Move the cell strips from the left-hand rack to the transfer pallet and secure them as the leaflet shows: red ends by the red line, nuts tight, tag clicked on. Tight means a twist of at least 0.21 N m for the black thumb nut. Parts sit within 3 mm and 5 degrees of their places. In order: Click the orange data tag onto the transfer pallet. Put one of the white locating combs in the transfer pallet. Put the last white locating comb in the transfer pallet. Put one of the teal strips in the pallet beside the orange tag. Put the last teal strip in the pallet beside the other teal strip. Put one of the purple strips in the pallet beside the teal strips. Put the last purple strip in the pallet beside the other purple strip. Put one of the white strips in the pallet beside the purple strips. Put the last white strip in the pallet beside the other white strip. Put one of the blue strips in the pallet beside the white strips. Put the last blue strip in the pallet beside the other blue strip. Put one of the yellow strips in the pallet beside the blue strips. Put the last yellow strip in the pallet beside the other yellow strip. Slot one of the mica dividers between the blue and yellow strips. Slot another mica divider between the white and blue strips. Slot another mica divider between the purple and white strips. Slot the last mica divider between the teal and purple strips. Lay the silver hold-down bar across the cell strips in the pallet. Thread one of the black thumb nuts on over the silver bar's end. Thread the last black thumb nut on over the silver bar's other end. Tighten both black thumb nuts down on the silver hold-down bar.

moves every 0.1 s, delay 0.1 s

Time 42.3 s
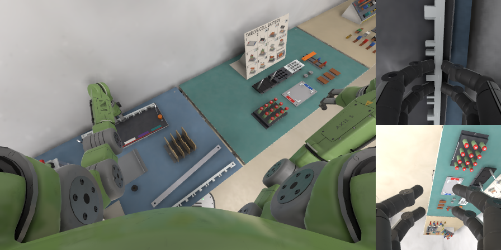C562 R631608325536587535430500571040t518472647i518528647m482528647r482472647e567606264 L398696369498600502450497587004t518509645i518489646m482489646r482509645e429619297 E500562

Lt500491496i500514494m500514494r500487494
Lt500501500i500500501m500500501r500500501
Lt500501500i500499500m500499500r500501500
Lt500501500i500499500m500499500r500501500
Lt500501499i500498499m500498499r500501499
Lt500502500i500498500m500498500r500502500
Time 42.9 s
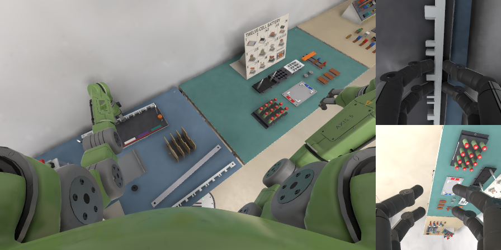C562 R631608325536587535430500571040t518472647i518528647m482528647r482472647e567606265 L398696369498600502450497587009t518512646i518487646m482487646r482512646e429619298 E500562

Lt500502500i500497500m500497500r500502500
Lt500501500
hold
L501500498
Li500498501m500498501
Li500498501m500498501
